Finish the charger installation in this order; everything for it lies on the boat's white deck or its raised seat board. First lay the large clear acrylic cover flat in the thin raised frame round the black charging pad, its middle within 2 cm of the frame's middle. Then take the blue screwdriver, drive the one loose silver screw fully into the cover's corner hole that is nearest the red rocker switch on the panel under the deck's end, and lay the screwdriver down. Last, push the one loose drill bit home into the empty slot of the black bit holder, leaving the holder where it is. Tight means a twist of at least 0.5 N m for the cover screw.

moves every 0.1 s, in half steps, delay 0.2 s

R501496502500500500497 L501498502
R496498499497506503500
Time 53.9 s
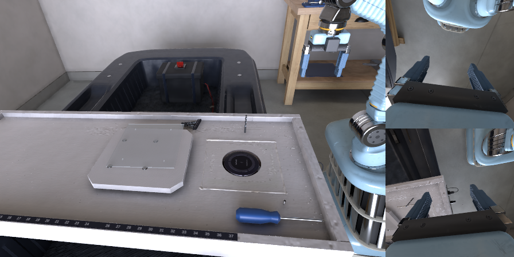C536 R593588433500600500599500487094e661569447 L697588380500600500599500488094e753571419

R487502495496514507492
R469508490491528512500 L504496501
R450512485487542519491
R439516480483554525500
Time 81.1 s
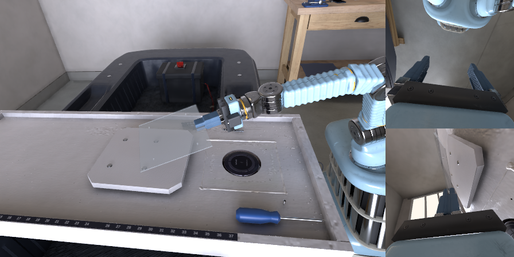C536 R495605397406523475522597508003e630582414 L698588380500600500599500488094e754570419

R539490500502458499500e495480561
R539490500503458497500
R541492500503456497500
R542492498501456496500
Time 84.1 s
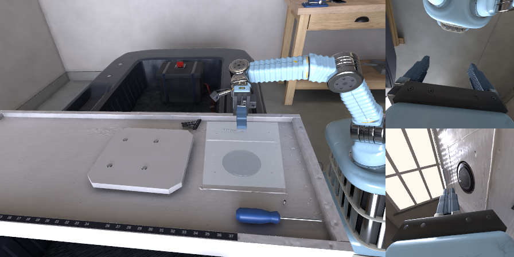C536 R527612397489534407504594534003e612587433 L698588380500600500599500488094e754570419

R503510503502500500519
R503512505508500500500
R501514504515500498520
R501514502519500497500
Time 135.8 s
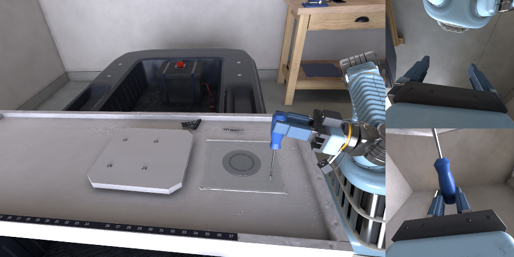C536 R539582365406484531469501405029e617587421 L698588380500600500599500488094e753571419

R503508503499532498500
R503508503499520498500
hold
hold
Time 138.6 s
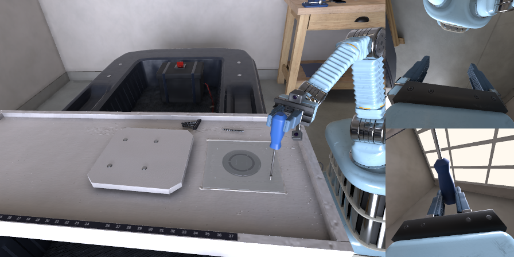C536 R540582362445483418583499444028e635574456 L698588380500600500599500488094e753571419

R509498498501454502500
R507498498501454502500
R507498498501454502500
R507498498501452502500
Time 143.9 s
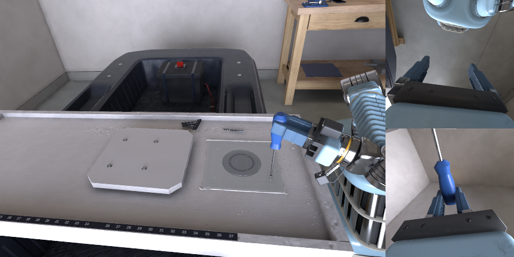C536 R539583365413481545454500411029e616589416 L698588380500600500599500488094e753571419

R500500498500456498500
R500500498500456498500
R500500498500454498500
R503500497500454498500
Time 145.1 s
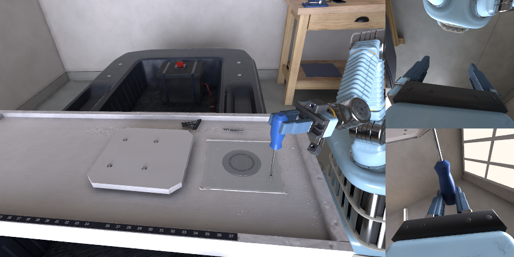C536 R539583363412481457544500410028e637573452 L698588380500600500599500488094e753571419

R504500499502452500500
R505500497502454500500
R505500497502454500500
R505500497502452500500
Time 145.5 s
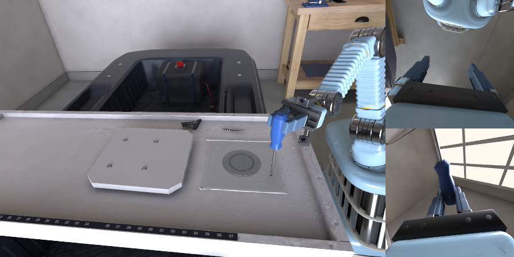C536 R540583362430482431570499429028e637573456 L698588380500600500599500488094e753571419

R507500496504452501500
R509498496503452503500
R509498498501452502500
R507498498501450502500
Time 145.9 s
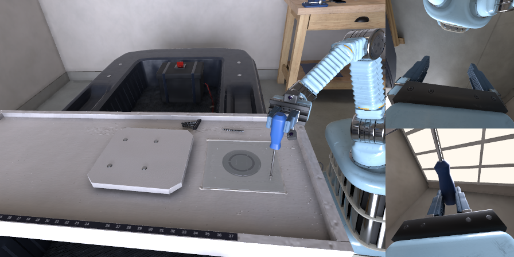C536 R540583362455482413589499454028e632575454 L698588380500600500599500488094e753571419

R507498498501452502500
R507498498501452502500
R508498500501454502500
R508498500500460502500e440540458
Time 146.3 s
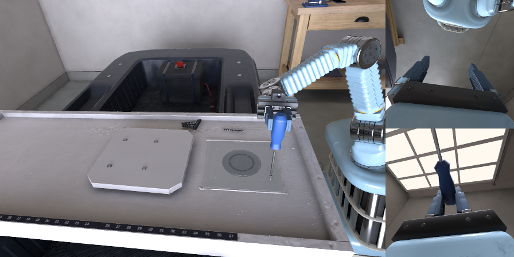C536 R541583361485482403599499485028e622579444 L698588380500600500599500488094e754571419

R506498501500470502500
R506498501499482504500
hold
R504498499
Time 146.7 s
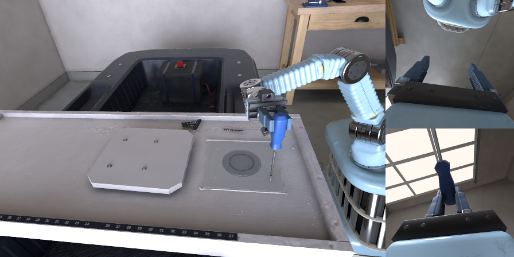C536 R542583361509482402600499510028e613585438 L698588380500600500599500488094e754571419

hold
hold
R502502500501506502500
R500504500501516502500
R498508500502530500500
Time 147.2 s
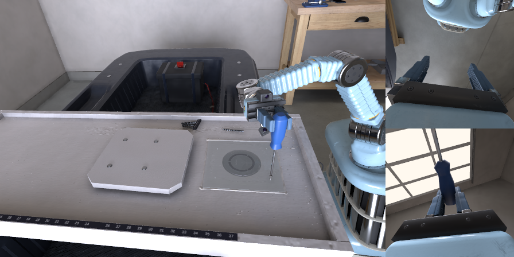C536 R542583361511482402599499511028e614585438 L698588380500600500599500488094e753571419

R496510499504538501500
R496512499504542501500
R494512500504544499500
R496512501506544500500
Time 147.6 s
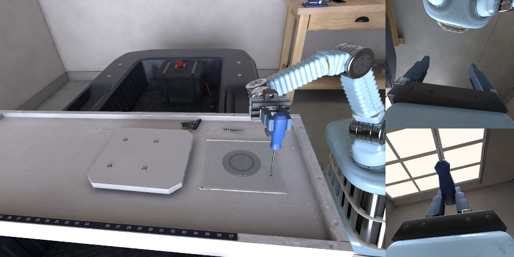C536 R541583361490481402599500490028e623579445 L698588380500600500599500488094e753571419

R496512501506544500500
R496512501504546499500
R495514503504546499500
R495514503504546499500
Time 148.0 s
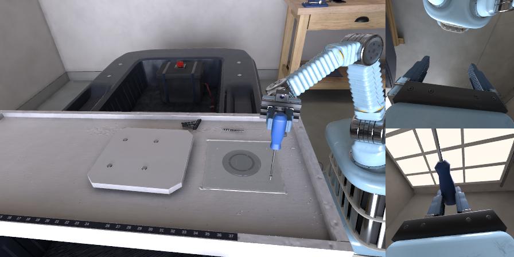C536 R540583362462481409592500461029e632575453 L698588380500600500599500488094e753571419

R495514503505544497500
R496514501505544497500
R495514503505546497500
R495514503505546497500
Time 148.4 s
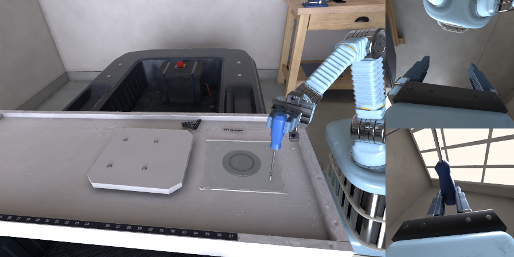C536 R540583362437481424577500436029e636573456 L698588380500600500599500488094e753571419

R495514503503546497500
R495514505503546497500
R495512505503546497500
R494512507501546496500
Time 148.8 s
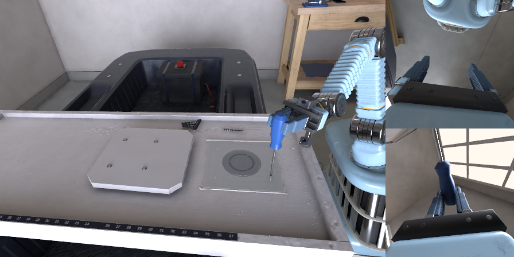C536 R539583362418482446555500416029e637573453 L698588380500600500599500488094e753571419

R495512505500546498500
R497512505502546499500
R497512505502546499500
R496512507500548498500
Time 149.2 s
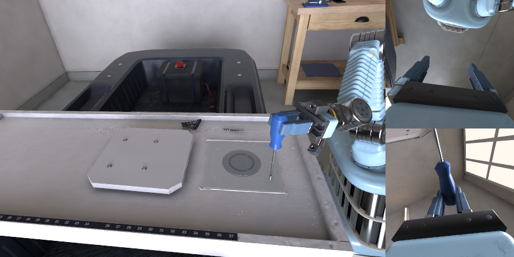C536 R539583363406482472528501404029e632575446 L698588380500600500599500488094e753571419

R498512508500548498500
R499510506500546498500
R500510506500546498500
R501510504500548498500
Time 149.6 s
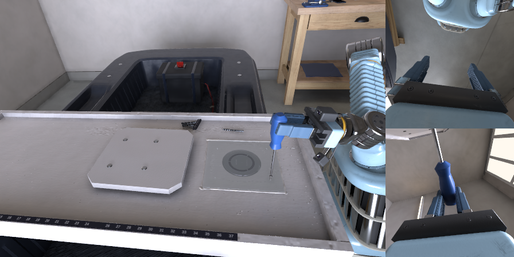C536 R539583364402482502498501400029e624579435 L698588380500600500599500488094e753571419

R503510505500548498500
R503508505500546498500
R502508507500546498500
R503508505500540498500
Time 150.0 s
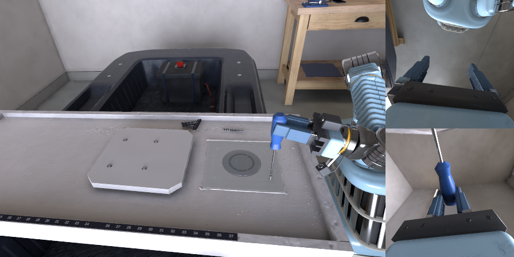C536 R539583365407482531469501405029e618586421 L698588380500600500599500488094e753571419

R503508503500532500500
R503508503498520500500
hold
hold
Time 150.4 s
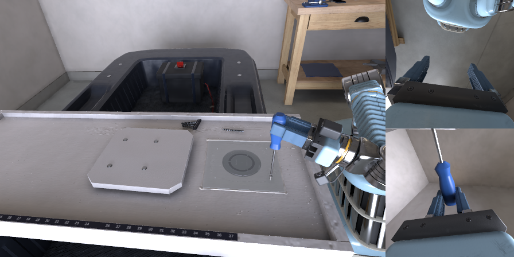C536 R539583365416481551448501415029e616593410 L698588380500600500599500488094e753571419

hold
R504506501500496498500e495498511
R504504499500484500500
R504502501500472500500
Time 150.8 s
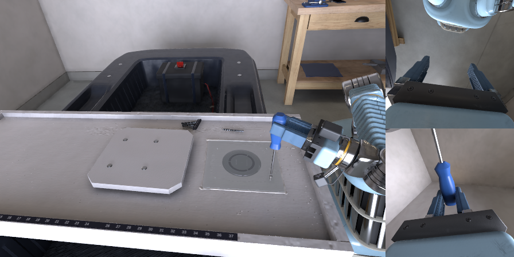C536 R539583365417481552447501415029e616593411 L698588380500600500599500488094e753571419

R502500499500462498500
R500500498499458498500
R500500498500456498500
R500500498500456498500
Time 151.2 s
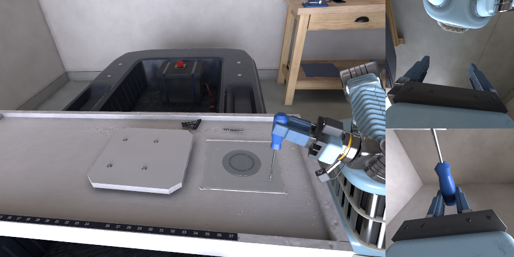C536 R539583365407480532467500405029e619585424 L698588380500600500599500488094e753571419

R500500498500456498500
R503500497500454498500
R503500497500454498500
R503500497502454499500
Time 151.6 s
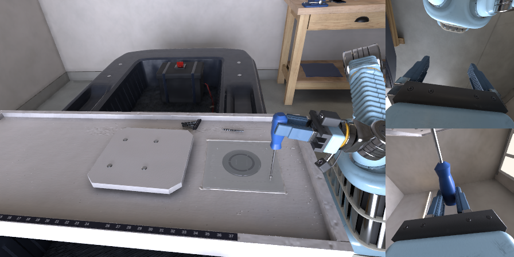C536 R539583364402481502498499400029e626578438 L698588380500600500599500488094e753571419

R503500497502452499500
R503500497502452499500
R503500497502454499500
R503500497502454499500
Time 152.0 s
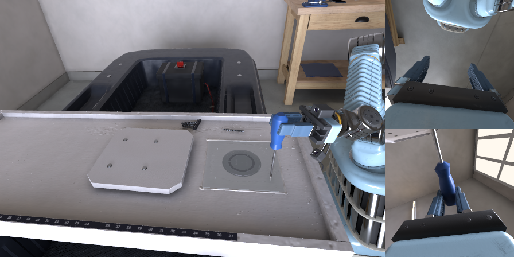C536 R539583363406481471530500404029e634574448 L698588380500600500599500488094e753571419

R505500497502452499500
R505500497502452499500
R505500497502452500500
R505500497502452500500
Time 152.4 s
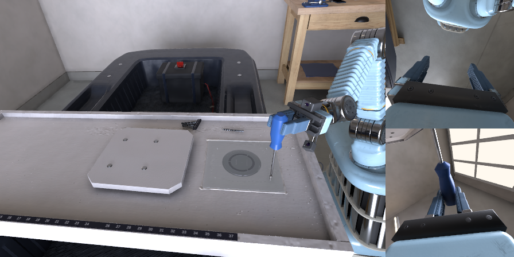C536 R540584362420481443558499419028e638573454 L698588380500600500599500488094e753571419

R505500497502452500500
R505498497502452500500
R507498498502452500500
R509498496501452502500
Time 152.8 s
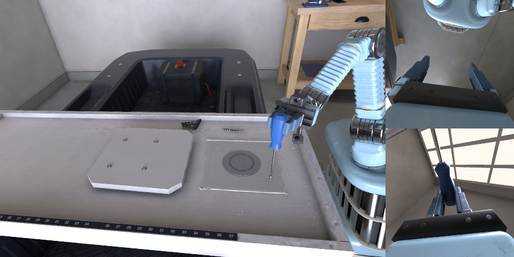C536 R540584362442481421581499441028e635574456 L698588380500600500599500488094e753571419

R509498496501452502500
R507498498501454502500
R507498498501454502500
R507498498501454502500
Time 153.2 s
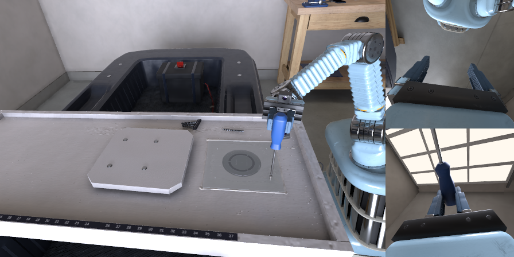C536 R541584362470481406595499470028e627576449 L698588380500600500599500488094e753571419

R509498498501454502500
R508498500500458502500
R506498501500468502500
R504498501500480502500
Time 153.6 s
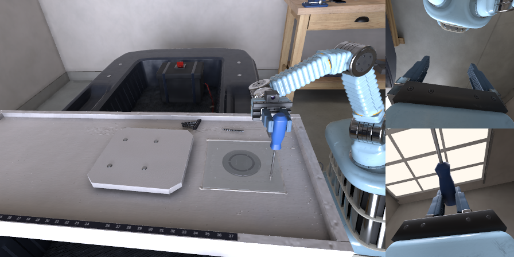C536 R541584361500482402600499500028e616583439 L698588380500600500599500488094e753571419

hold
hold
hold
R504502499501508502500
